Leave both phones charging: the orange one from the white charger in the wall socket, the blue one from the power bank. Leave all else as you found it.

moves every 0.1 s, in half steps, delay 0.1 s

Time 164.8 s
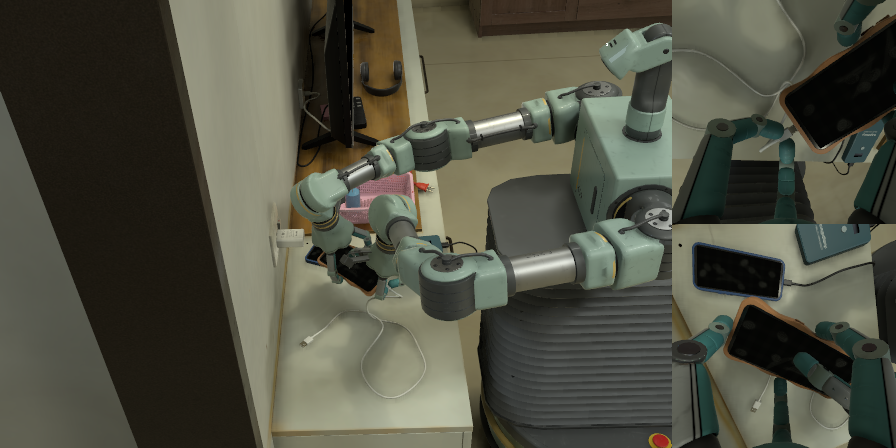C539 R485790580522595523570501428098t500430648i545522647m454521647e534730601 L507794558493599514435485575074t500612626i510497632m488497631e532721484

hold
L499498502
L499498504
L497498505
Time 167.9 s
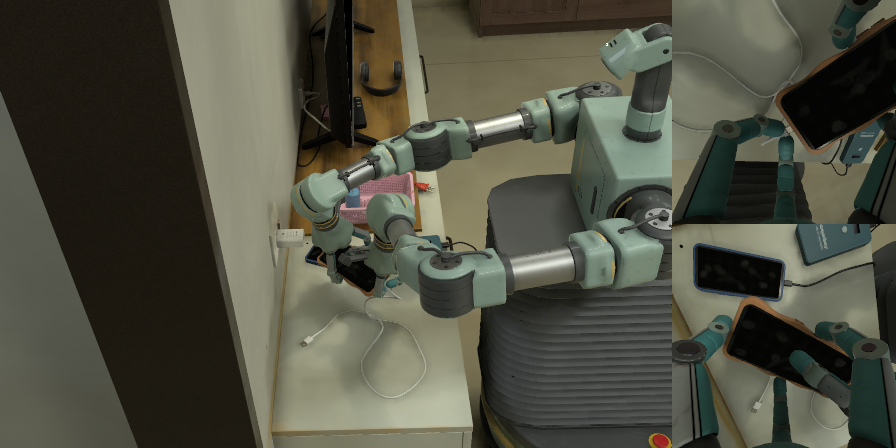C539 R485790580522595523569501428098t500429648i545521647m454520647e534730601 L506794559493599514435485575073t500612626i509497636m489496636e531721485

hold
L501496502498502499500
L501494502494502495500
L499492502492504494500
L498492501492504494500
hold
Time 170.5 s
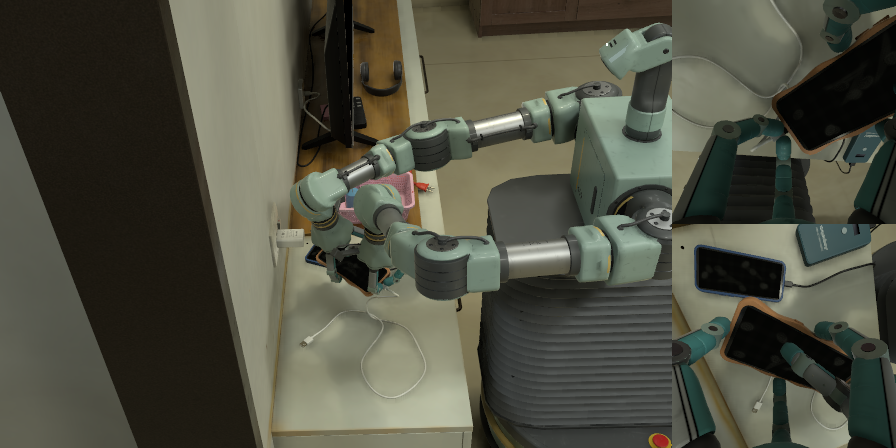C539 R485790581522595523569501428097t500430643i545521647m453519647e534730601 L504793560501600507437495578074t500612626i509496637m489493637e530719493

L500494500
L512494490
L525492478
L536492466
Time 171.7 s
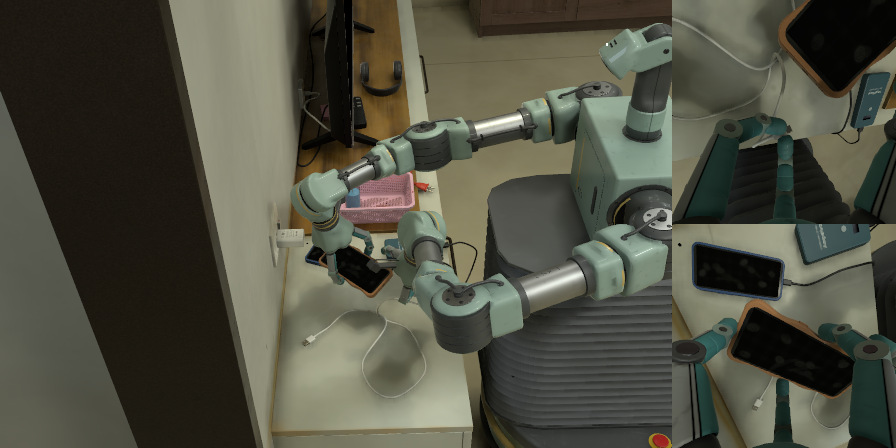C539 R485790580522595523570501428097t500435647i545525647m454524647e534730601 L523795556495595531451470582072t500612626i510500637m490496636e536726471

L544574556519522528500
L534578552512518526500
L525570541508512519500
L515556521
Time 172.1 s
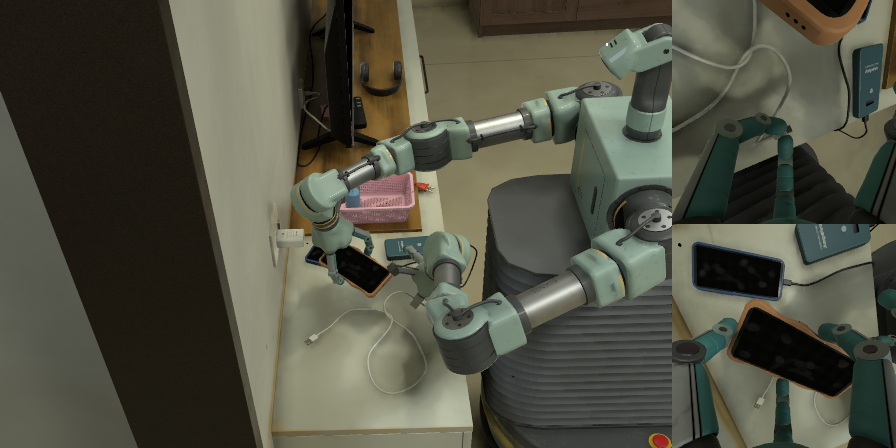C539 R485790580522595523570501428097t500435647i545525647m454524647e534730601 L529808565486589543467455583072t500612626i510500637m490496636e538740471

L507544508501502504500
L502524501
hold
L502502499
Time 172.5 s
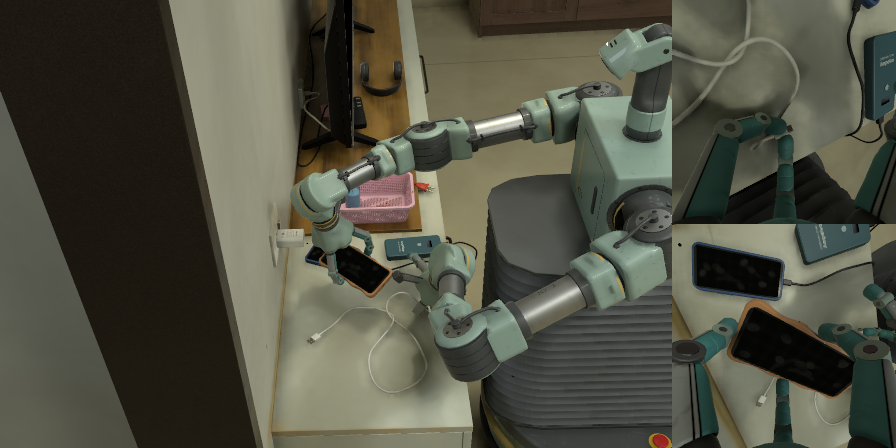C539 R485790580522595523570501428097t500435647i545525647m454524647e534730601 L531815567485588544470453583071t500612626i510500637m491497634e539747473

L502500499501500502500
hold
hold
hold
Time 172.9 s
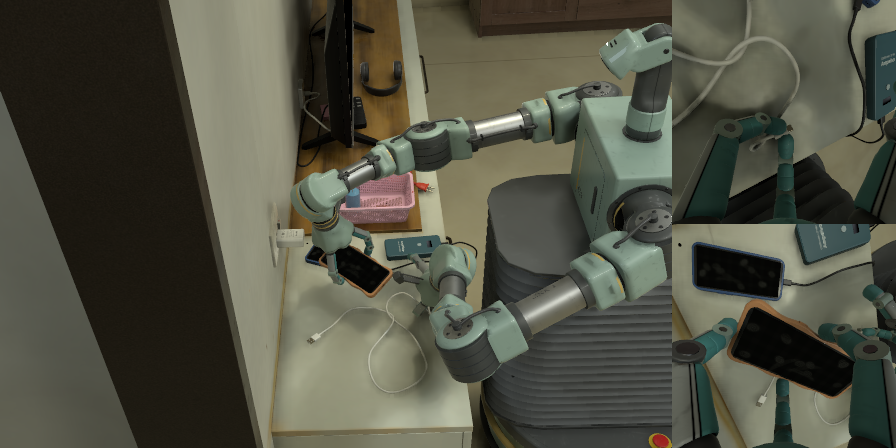C539 R485790580522595523570501428097t500435647i545525647m454524647e534730601 L531815567484588544470453583070t500612626i510500637m492498634e539748473

hold
hold
hold
hold
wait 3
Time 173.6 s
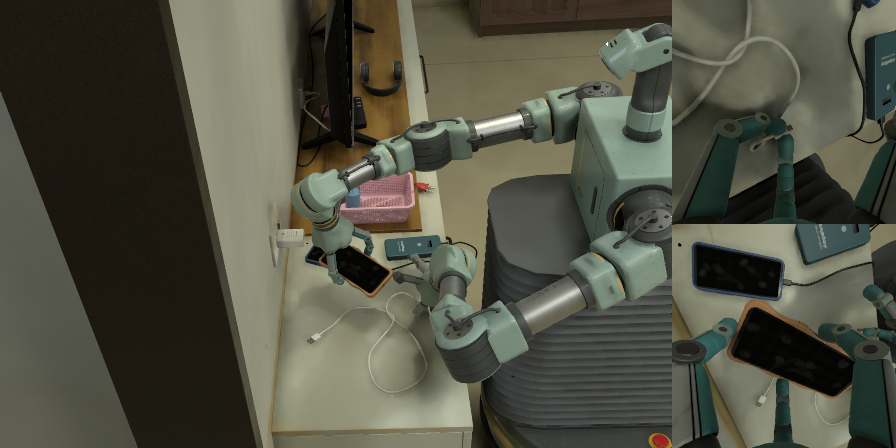C539 R485790580522595523570501428097t500435647i545525647m454524647e534730601 L531815567484588544470453583070t500612626i510500637m492498634e539748473

hold
hold
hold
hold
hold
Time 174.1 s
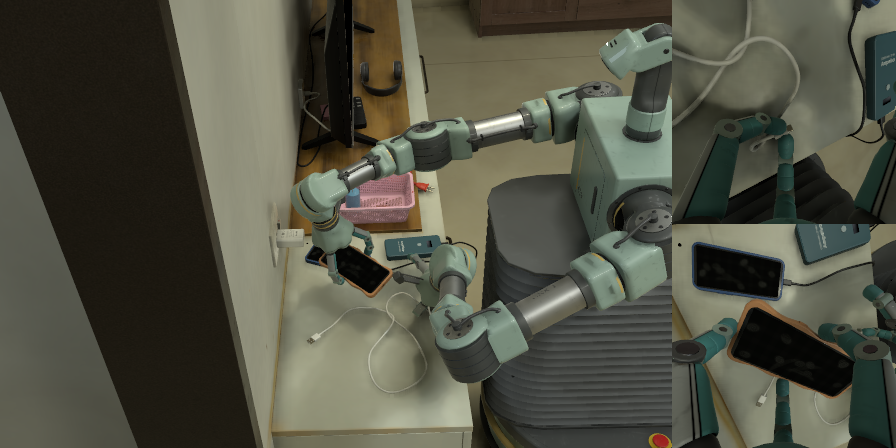C539 R485790580522595523570501428097t500435647i545525647m454524647e534730601 L531815567484588544470453583070t500612626i510500637m492498634e539748473

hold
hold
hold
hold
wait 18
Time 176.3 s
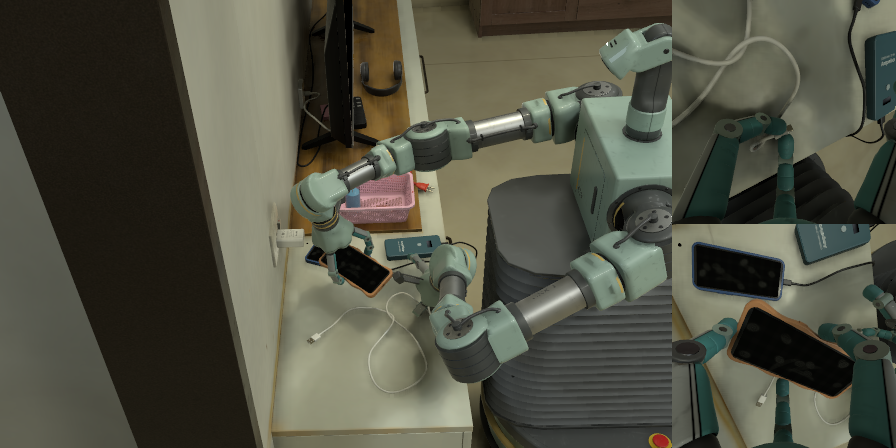C539 R485790580522595523570501428097t500435647i545525647m454524647e534730601 L531815567484588544470453583070t500612626i510500637m492498634e539748473

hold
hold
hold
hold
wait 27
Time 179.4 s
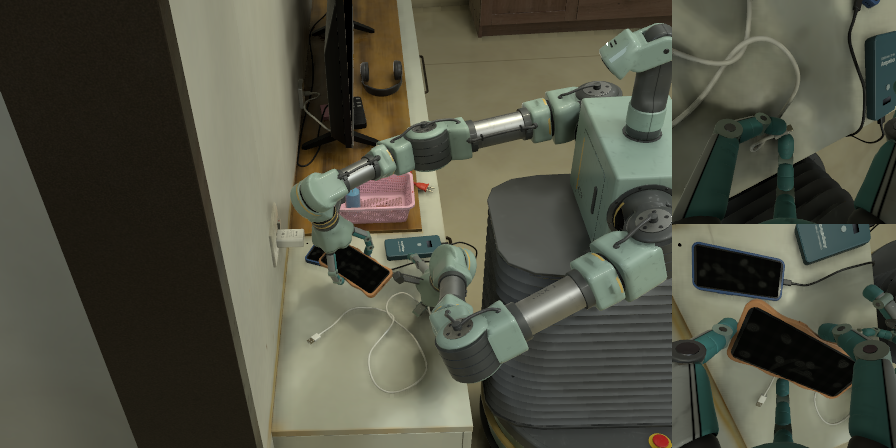C539 R485790580522595523570501428097t500435647i545525647m454524647e534730601 L531815567484588544470453583070t500612626i510500637m492498634e539748473

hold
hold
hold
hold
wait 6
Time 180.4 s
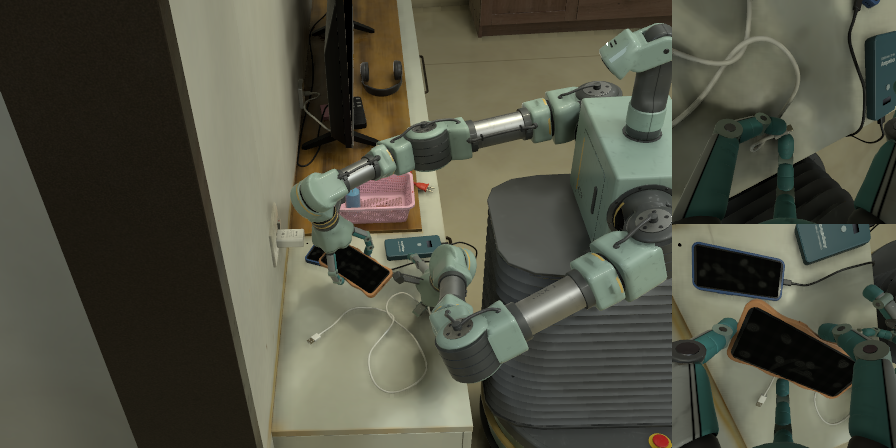C539 R485790580522595523570501428097t500435647i545525647m454524647e534730601 L531815567484588544470453583070t500612626i510500637m492498634e539748473

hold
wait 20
L509494510499508502500
L515492516499514504500
L522488525498522507500
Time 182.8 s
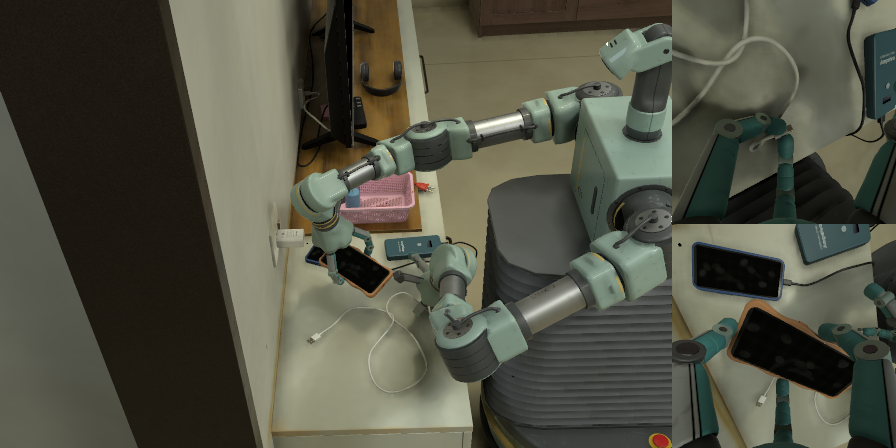C539 R485790580522595523570501428097t500435647i545525647m454524647e534730601 L531815568484588545472453584070t500612626i510500637m492498634e539747473

L523488529498524507500
L520488534498524507500
L516492539499524504500
L508494548500524500500
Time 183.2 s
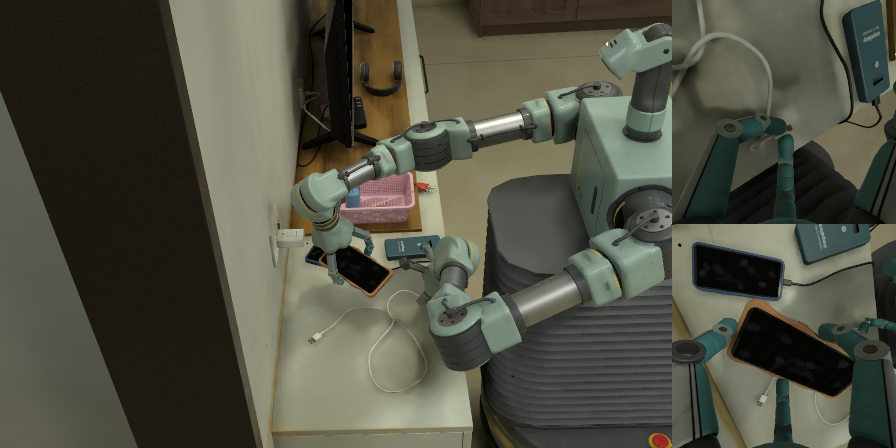C539 R485790580522595523570501428097t500435647i545526647m454524647e534730601 L535814573487588546486453587070t500612626i510499637m492498634e537745478

L502498554499526496500
L497500559500524494500
L493502559500524494500
L493508548502518493500
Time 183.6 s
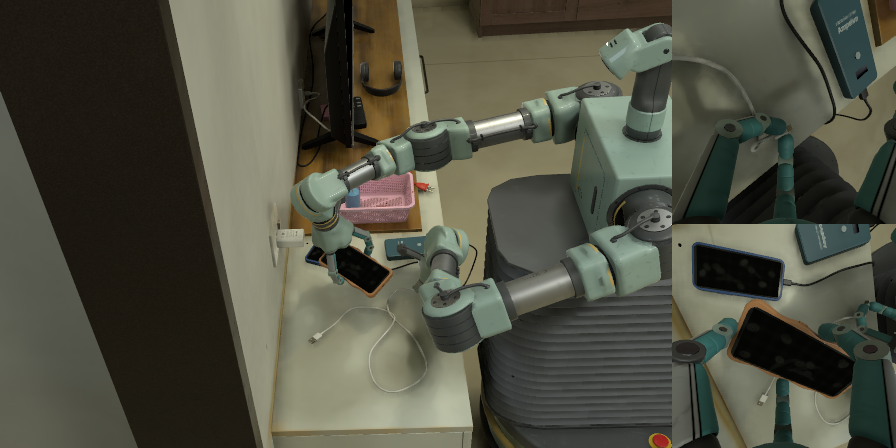C539 R485790580522595523570501428097t500435647i545525647m454524647e534730601 L535814583496588547499453588070t500612626i510499637m492498634e535744486

L495512533501512496500
L500512515
hold
hold
